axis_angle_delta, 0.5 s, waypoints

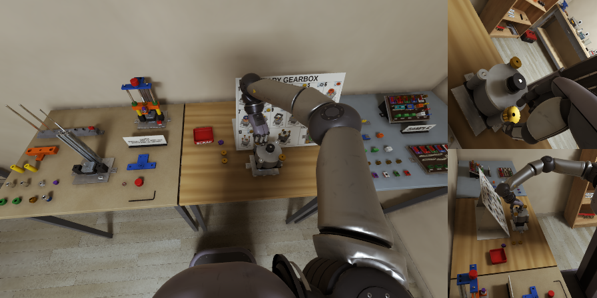R 509 -163 134, 1 0 -100, -96 -28 -1, 17, tips 13 19 105, 13 60 105, 5 36 60, -8 33 54. Base. Camera 122 -6 669, 55 -4 -83, -7 -100 0

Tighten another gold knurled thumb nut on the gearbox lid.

position: 0.0 0.0 0.1; rotation: -0.01 0.00 1.00 75.8; gripper: 1.7; thumb: 0.0 0.0 0.0; index: 0.0 -0.1 0.0; middle: 0.0 0.0 0.2; ring: 0.0 0.1 0.2
base: 0.0 0.0 0.0
